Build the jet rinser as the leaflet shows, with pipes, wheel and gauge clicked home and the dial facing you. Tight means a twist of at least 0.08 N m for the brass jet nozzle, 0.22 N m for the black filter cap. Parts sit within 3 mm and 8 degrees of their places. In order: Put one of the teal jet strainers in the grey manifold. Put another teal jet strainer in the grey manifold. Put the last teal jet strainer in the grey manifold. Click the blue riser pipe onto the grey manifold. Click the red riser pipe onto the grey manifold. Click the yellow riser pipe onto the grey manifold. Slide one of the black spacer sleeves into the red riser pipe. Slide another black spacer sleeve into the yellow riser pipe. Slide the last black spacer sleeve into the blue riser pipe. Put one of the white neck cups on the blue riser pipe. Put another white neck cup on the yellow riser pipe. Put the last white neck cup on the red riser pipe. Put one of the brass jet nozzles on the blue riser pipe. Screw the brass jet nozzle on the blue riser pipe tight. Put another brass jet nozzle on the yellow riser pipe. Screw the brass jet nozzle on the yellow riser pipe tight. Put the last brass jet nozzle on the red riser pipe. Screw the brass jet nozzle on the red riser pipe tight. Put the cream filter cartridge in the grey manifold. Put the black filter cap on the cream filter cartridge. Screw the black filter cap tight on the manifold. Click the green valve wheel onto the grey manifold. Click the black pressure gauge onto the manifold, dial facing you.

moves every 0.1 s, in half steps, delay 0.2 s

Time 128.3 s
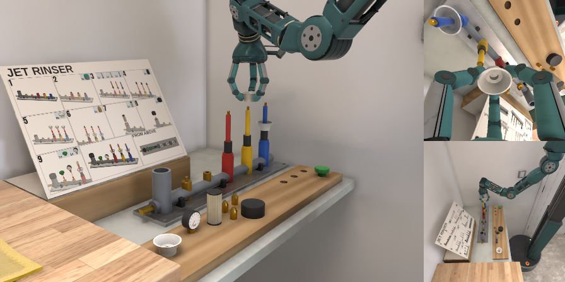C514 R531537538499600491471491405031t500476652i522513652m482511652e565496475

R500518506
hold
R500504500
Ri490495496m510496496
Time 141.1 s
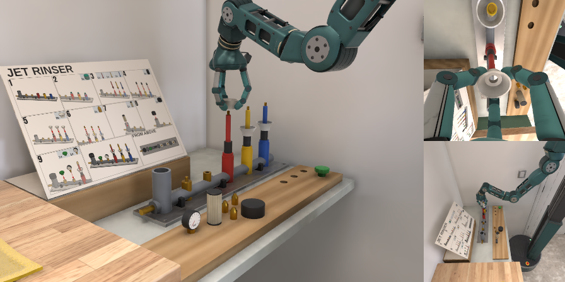C514 R517542522504600495537494408026t500478651i518510652m481511651e566504464

R500506503i493493496m507493497
R500512503i493493496m507493497
R500516500i493493496m507493496
R500518500i493493496m507493496
R502520499i493493496m507493496
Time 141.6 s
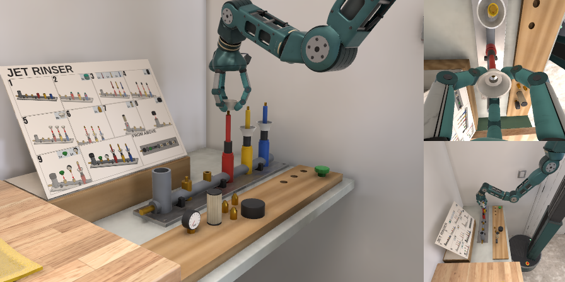C514 R517544522504600495537494408026t500478651i518510652m481511652e566504464

R500530500i493493496m507493497
R500542500i493493496m507493497
R500556500t500507497i493493496m507493497
R500562500i493493496m507493496
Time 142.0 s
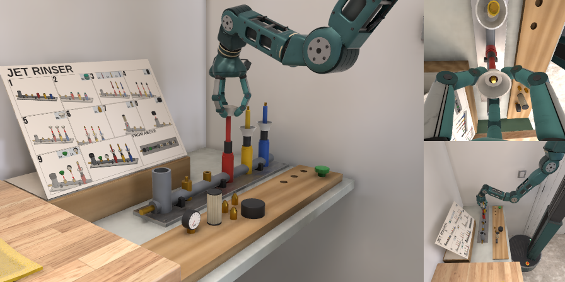C514 R517549522504600495538493408026t500478651i518510651m482511651e567505463

R500560500i493493496m507493496
R500550500i493493496m507493496
R500534500500500500500i493493496m506493496
R500520500i493493496m506493496
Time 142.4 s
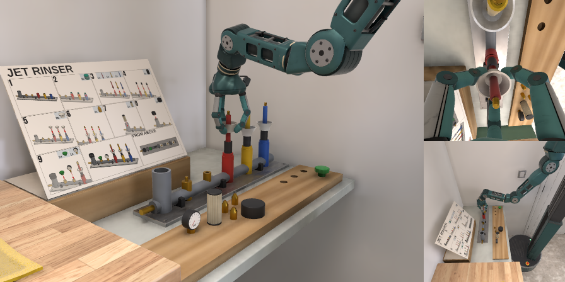C514 R517561522504600494537493408025t500478651i518510651m482511652e568506462

R500508500i493493496m506493496
Ri493493497m506493497
Ri493493497m506493497
Ri493493496m506493497
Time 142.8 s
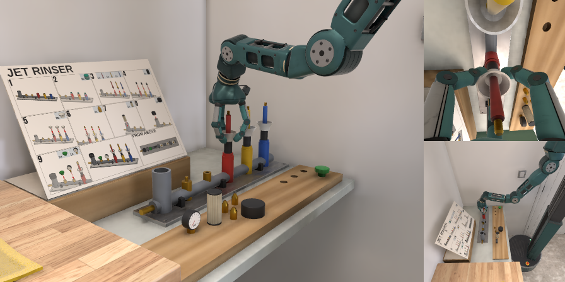C514 R517565522504600494537493408025t500478651i518510651m482511651e568506462

Rt500506498i495495497m505495498
Rt500502499i498498499m502498499
Rt500499500i501500500m499500500
R500500500500498500500t500499500i501501500
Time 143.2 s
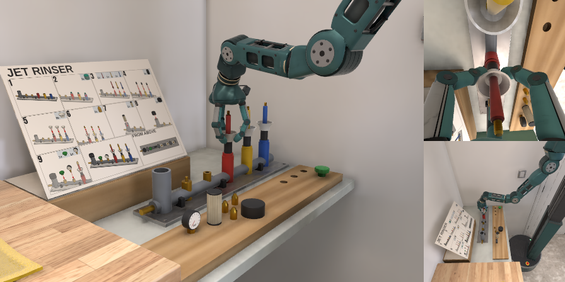C514 R517564522504600494537493408026t500478651i518510652m481511652e568506462

R500496500t500498500i502501500m498501500
R501476502500500500500t500498500i502501500m498501500
R501450502500502500500t500494500i506504500m495503500
R500422500t500488500i511506500m490506500
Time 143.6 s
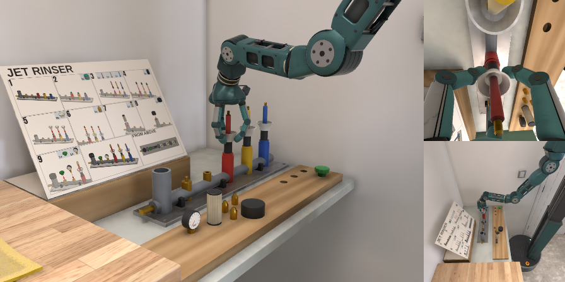C514 R517564522504600494538493408030t500476651i520511652m480512652e568506462

R499406498t500485501i514508501m486508501
R499404496
R498414488500496500500i507504500
R496444467500488500500
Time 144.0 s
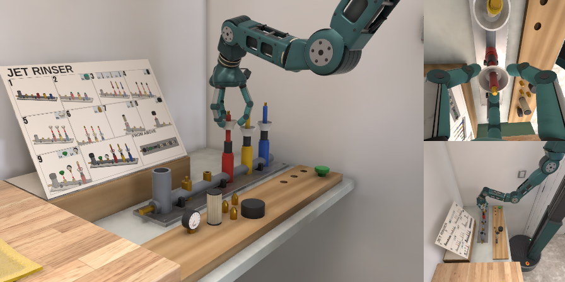C514 R517548522504600495537494407056t500462652i531518653m469518652e566504463

R495480444500482500500
R495516423500476500500
R496538412501472502500
R504552408503472503500
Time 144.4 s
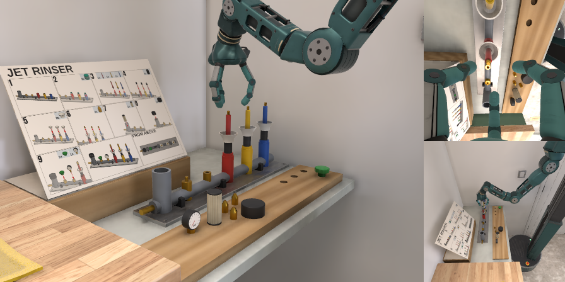C514 R516539514504600496546495411065t500459652i536521652m465520653e568507458

R511558410503476503500
R518560412501478502500
R522560414500478503500
R524560417500480503500
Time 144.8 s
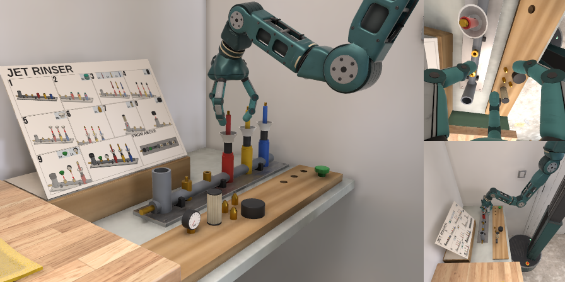C514 R517547498503600498560497420065t500459652i536521652m465520653e575513448

R526562418500482503500
R528564419501482502500
R530564420501482502500
R529568426500484503500
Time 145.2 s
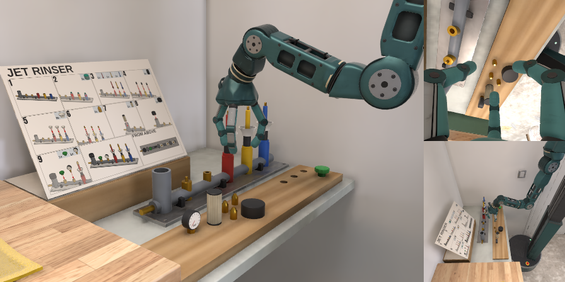C514 R522562479502600499572498431065t500459652i536521652m465520653e592519434

R527570433498486501500
R520564452498490501500
R512550471500494500500
R505530488
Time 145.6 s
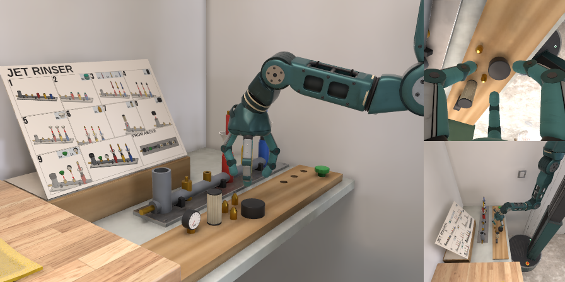C514 R528574465501600500578499438065t500459652i536521652m465520653e602519428

hold
hold
hold
R498520501
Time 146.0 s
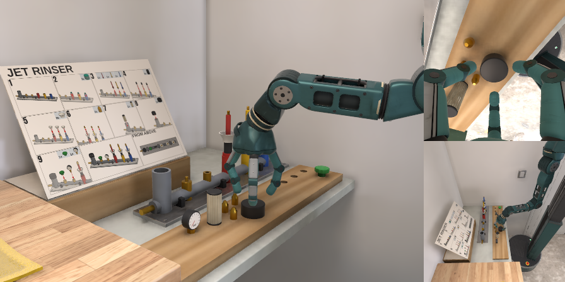C514 R529581462501600500580499440065t500459652i536521652m465520653e605519427

R500538503
R500542503
R498530501
R498516501
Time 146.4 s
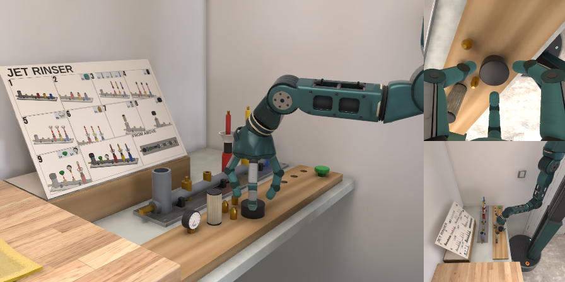C514 R529585462501600500580499440065t500459652i536521652m465520653e604519428

hold
hold
hold
Rt500505500i496498500m505497500
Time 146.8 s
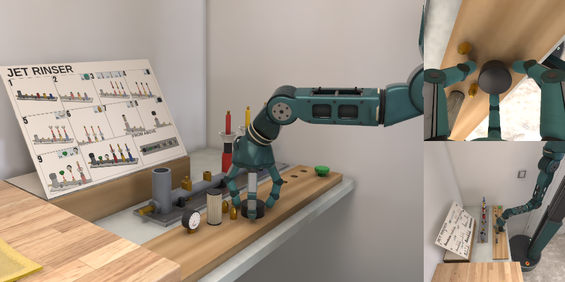C514 R529588462501600500580499440065t500459652i536521652m465520653e603519428

hold
Rt500505500i496498500
Rt500505500i496498500m505497500
Rt500504500i496498500
Ri496498500
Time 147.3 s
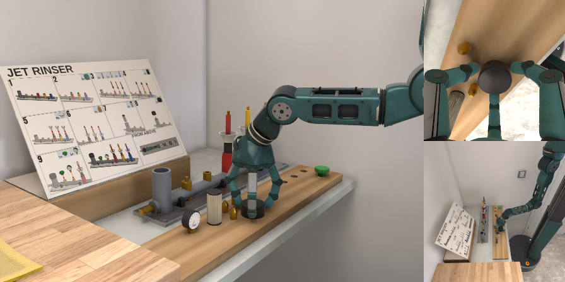C514 R529588462501600500580499440055t500464652i532519652m469518653e603519428

Rt500512496i485491495m516491494
Rt500523490i472484486m529483484
R500496500t500525489i470483484m531482483
R500488500t500520492i475486488m525485487
R500476500t500518493i477487489m523487489
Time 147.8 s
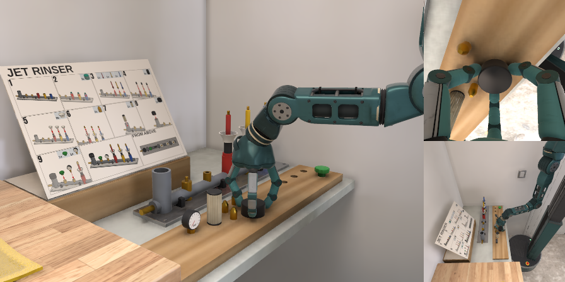C514 R529588462501600500580499440047t500469652i529517652m473515652e603519428

R500464500t500517494i479487491m521488490
R500464500t500516494i479488491m520488491
R500480500i480488491
Rt500515494m520489491
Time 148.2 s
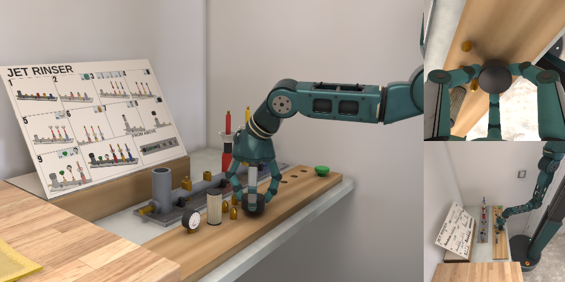C514 R529583462501600500580500440047t500469652i529517652m473515652e604519427

R500500500i480488492
hold
R505500506t500517494i479488491m521488491
R515500518t500518494i478487490m522487490
R529504531503500500500
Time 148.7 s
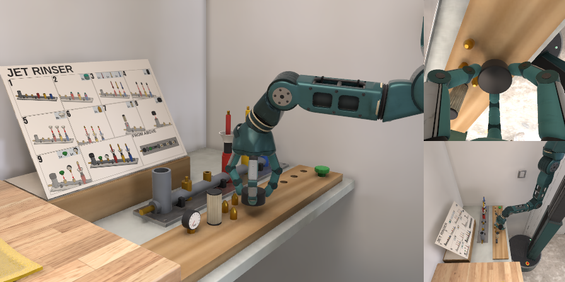C514 R529581462501600500580499440047t500468652i529517652m473515652e604519427

R539510540
R536520537504500499500
R525528526t500516494i479488491m520488491
R510530512
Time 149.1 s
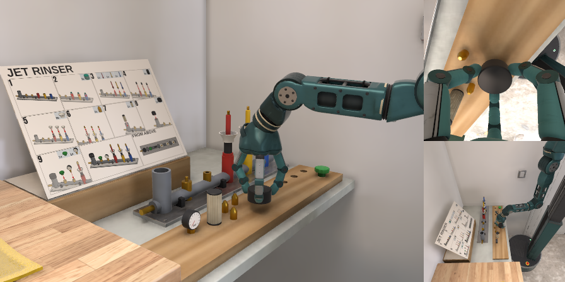C514 R535583469501600501580500440047t500468652i529517652m473515652e607519425

R504522505t500515495i481488492m519489492
R500512500
hold
R500502500
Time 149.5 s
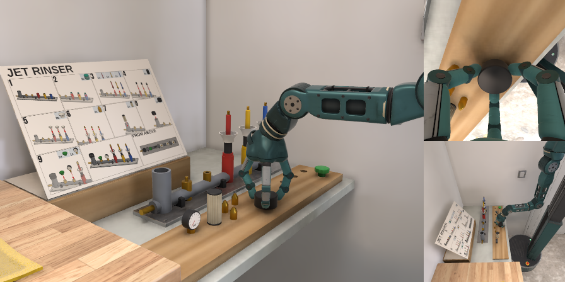C514 R537588471501600502580501440047t500468652i529517652m473516652e606519425

Ri481488492m518489492
Ri482488492
Rt500508498i490494497m509494497
Rt500499500i499500500m501500500
Ri501500500m499500500
Rt500499500i501501500m499501500
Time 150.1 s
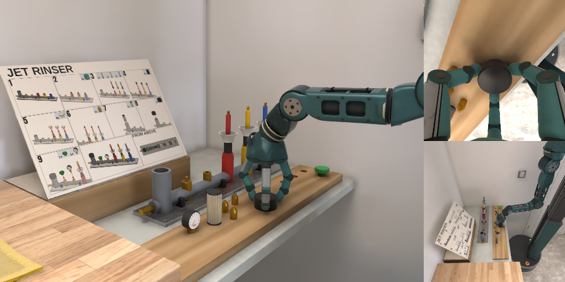C514 R537588471501600502580501440050t500467652i530517652m472516652e606519425

Rt500499500i501501500m499501500
Rt500498500i502501500m498501500
Rt500493500i506503500m494504500
Ri505503500
Ri503502500
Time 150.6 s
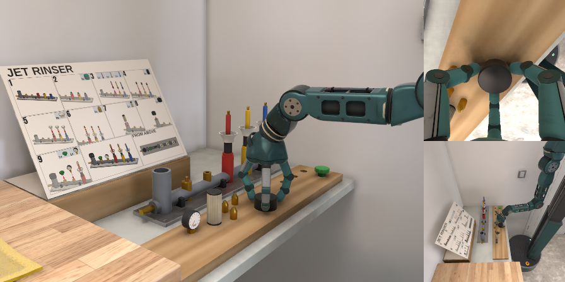C514 R537588471501600502580501440054t500465652i532518652m470517652e606519425

hold
hold
hold
R499482498t500505500i495497500m505497500
R496464495t500511500i490494500m510494500
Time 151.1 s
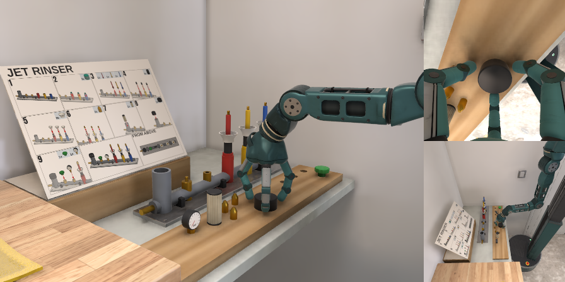C514 R537588471501600502580501440065t500459652i536521652m465520653e606519425

R476460481500496500500t500512500i490494500m510494500
R454470463497490500500t500512500i490494500m511494500
R431478446497488500500t500503500i496497499m505497499
R420484439496486501500t500514494i481489491m519489491
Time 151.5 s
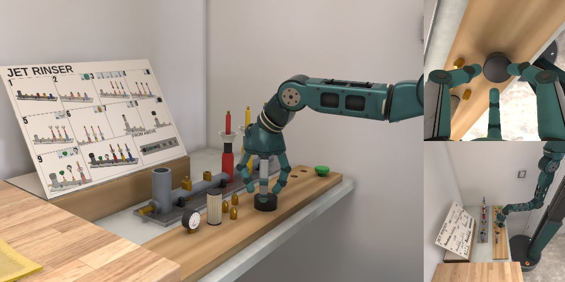C514 R533582467501600502582500443041t500472652i526515653m475515653e605519426

R430496444496488501500t500504500i497498500m503498500
R451504460497492500500i499499502
R475506479498496501500t500504499i494497498m506497498
Rt500521490i475486484m525485484
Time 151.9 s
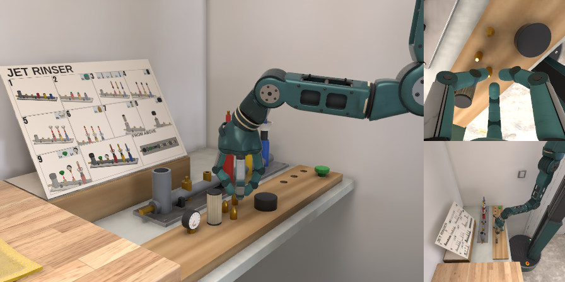C514 R520580457501600501586500449021t500480650i516509650m485509650e599519429

Rt500499501i502501501m497501501
Rt500492504
hold
hold
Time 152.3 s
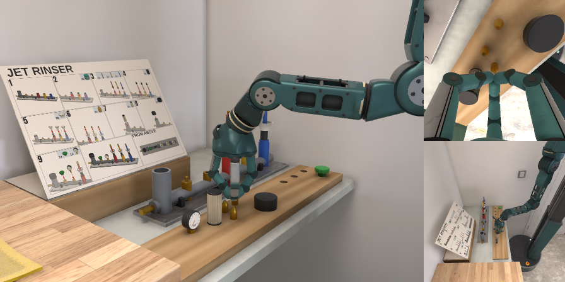C514 R518580456500600500587500450015t500483651i513507650m487507650e597519430

Rt500496501i505503501m496503501
hold
hold
Rt500499500
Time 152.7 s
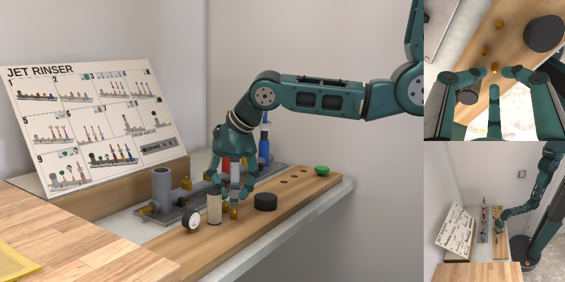C514 R518580456500600500587500450031t500476653i521512652m480512652e597519430

hold
hold
R500518500t500503499i497498499m502499499
R500536500t500511496i488493495m512493495
R500540500t500503499i497498499m503498499
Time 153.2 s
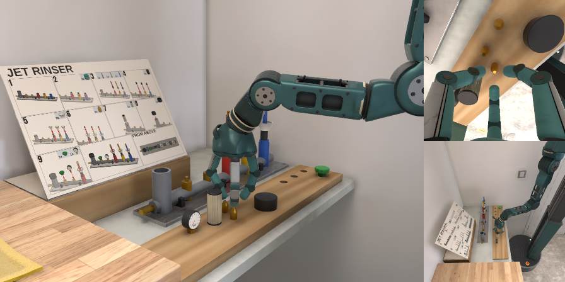C514 R518582456500600500587500450032t500476653i521512652m479512652e597519430

R499532498t500510496i488493494m512493494
R499522498t500495502i505503503m495503503
R500514500i505503503
R500508500i508505505m492505505
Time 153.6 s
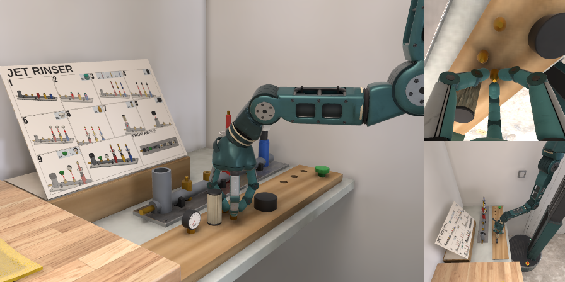C514 R518588456500600500587500450013t500484650i513507649m488507648e596519430

R498504501t500498501i503502502m496502502
Ri501501500m499501500
hold
Rt500503500i496498499m504498499
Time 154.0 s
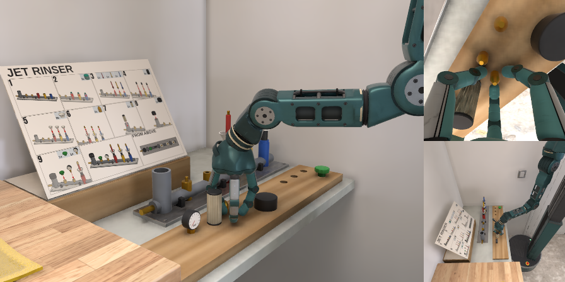C514 R518590456500600500587500450028t500478652i520511653m480511653e596519430

Rt500505500i495497500m505497500
Rt500505500
Rt500505500i496498500m504498500
Rt500504499i495497498m505497498
Rt500514493i481489489m518489489
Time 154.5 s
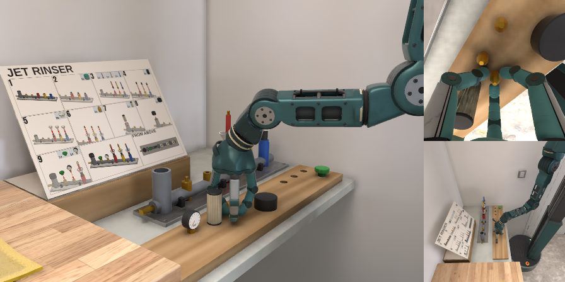C514 R518589456500600500587500450019t500482652i516509653m484509653e596519430

R500498500t500503499i496498498m504498498
R500492500t500510495i488493493m512493493
R500482500t500517491i479488486m521488486
R500468500t500520488i475486482m525486482
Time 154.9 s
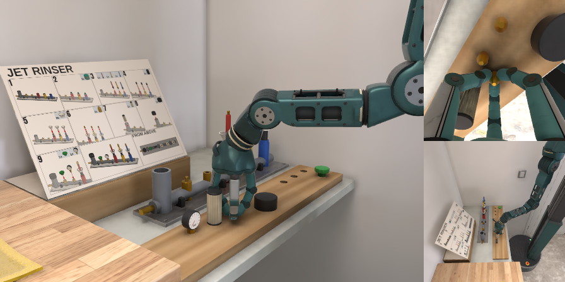C514 R518589456500600500587500450011t500486651i512507651m488507651e596519430

R500460500t500518489i476486483m524486483
R500472500t500517490i477487484m524486484
R502490499m523486484
hold
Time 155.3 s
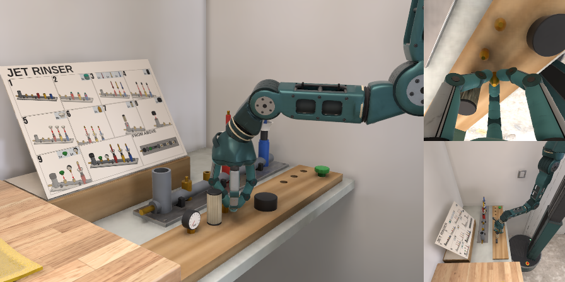C514 R518583456500600500587500450009t500488651i511506651m488507651e597519430

R500500500
R500496503
R503480513500506500500
R508460528500512500500
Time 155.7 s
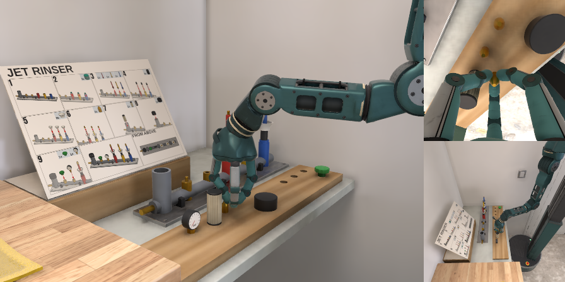C514 R518583456500600500587500450009t500488651i511506651m488507651e597519430

R515446552500522500500
R521442571500530500500
R523444583502536499500
R522448586502538499500
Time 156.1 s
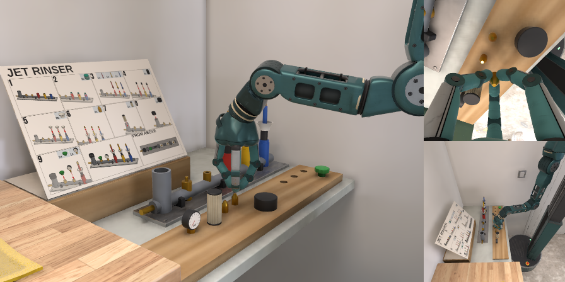C514 R521573465500600500579500438009t500488651i511506651m488507651e596519431

R522454586503538500500
R525456586503538500500
R524458584502536499500
R524458584502536499500
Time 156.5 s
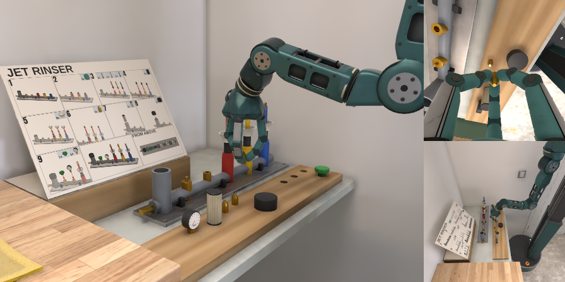C514 R526563483500600501559501420009t500488651i511506651m488507651e592519434

R524460584502536499500
R524464584503538500500
R522464586503538500500
R525464586502536499500
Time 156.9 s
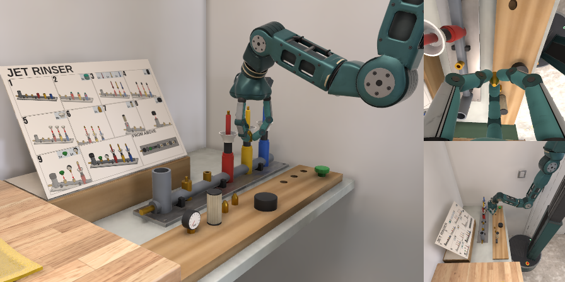C514 R530555500500600502537501407009t500488651i511506651m488507651e585517442

R524464584500536500500
R524466584502536499500
R522468586503538500500
R524468584503538500500
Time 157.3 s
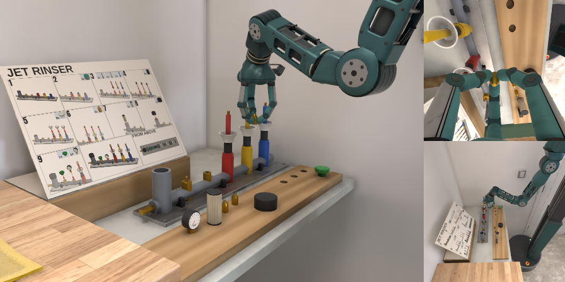C514 R535549515500600502515502401009t500488651i511506651m488507651e580514450

R524470584502536499500i477488485
R524470584502536499500i477488485
R524472584502536499500i477488485
R524474584502536499500i477488485
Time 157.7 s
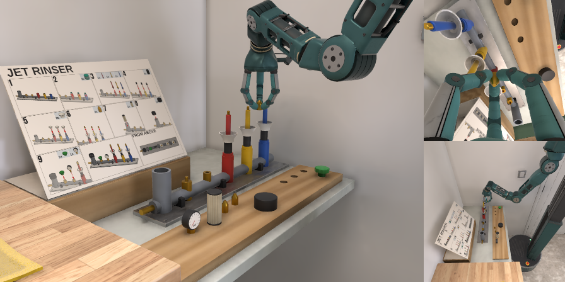C514 R540541535501600502485503401009t500488651i511506651m488507651e574506466

R524476584502536499500i477488485
R523480580503536500500t500516491i477489485
R520490567503530500500i478489485
R514500551502522499500i478489485
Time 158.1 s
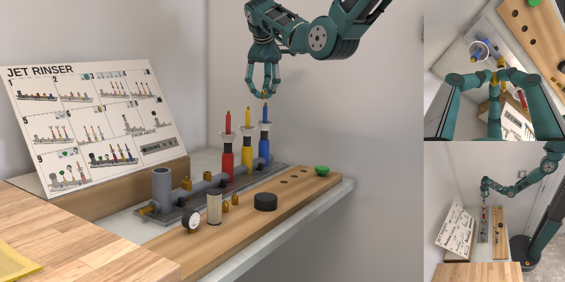C514 R544537550502600502463503407009t500488651i511506651m488507651e571498476

R508510528502512499500i478489485
R502514509i478489485
Ri478489485
R499504498i478489485
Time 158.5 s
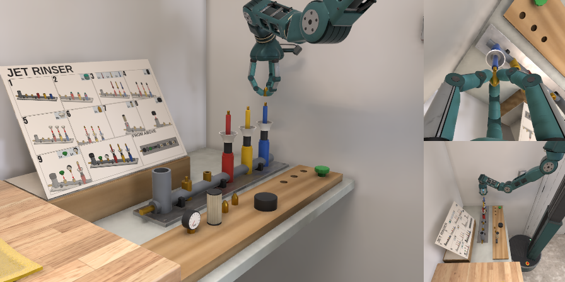C514 R547538559503600503451504413009t500488651i511506651m488507651e569490485

Ri478489485
Ri478489485
R500500500i478489485
R500506500i478489485
R500512500i478489485
R500516500i478489485
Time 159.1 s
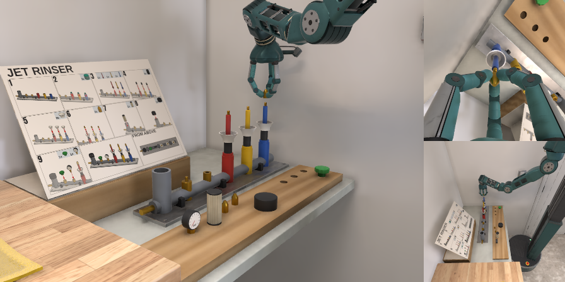C514 R547539559503600503451504413009t500488651i511506651m488507651e569490485

R500514500i478489485
R500512500i478489485
R500510500i478489485
R500510500i478489485
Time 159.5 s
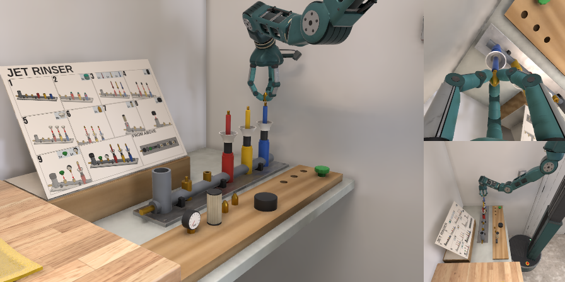C514 R547542559503600503451504413009t500488651i511506651m488507651e569491485

R500510500i478490485
Ri477490485
R500502500500506500500i477490485
R500502500500534500500i477490485
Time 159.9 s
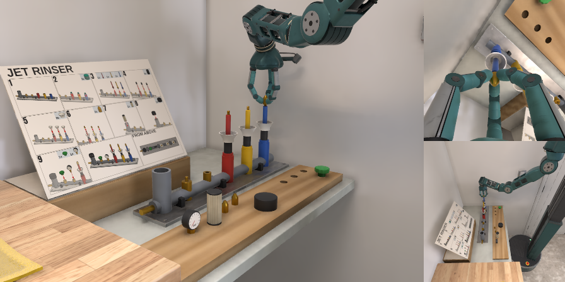C514 R547544559503600503451504413009t500488651i511506651m488507651e569491485

R500502500500562500500i477490485
R500500500500568500500i477490485
R500500500500560500500t499516491i477490485
R498502501500552500500t499516491i477490485
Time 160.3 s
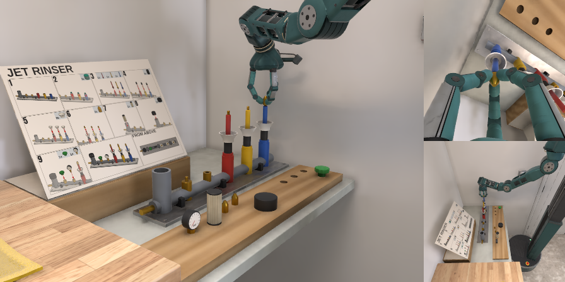C514 R547544559503600503433504426009t500488651i511506651m488507651e566486487

R500500500500536500500t499516491i477490485
Rt499516491i477490485
Rt499516491i477490485
Rt499516491i477490485
